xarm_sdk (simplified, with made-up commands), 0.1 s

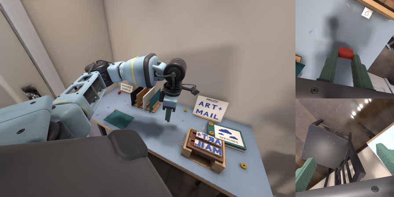R 388 -190 324, 0 0 -100, 0 100 0, 110. L 438 316 121, 0 1 -100, -76 -65 0, 26. Base. Head 57 35. Camera 173 74 454, 44 69 -57, 84 -54 0
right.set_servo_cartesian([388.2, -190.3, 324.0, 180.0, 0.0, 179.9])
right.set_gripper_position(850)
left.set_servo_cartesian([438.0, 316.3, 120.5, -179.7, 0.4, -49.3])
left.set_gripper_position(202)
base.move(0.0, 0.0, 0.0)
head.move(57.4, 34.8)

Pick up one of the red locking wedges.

right.set_servo_cartesian([388.0, -190.3, 324.2, 179.9, 0.0, 179.9])
left.set_servo_cartesian([461.3, 269.3, 120.5, -179.6, -0.1, -54.8])
left.set_gripper_position(3)
base.move(-0.2, 0.2, 0.0)
head.move(57.3, 34.9)
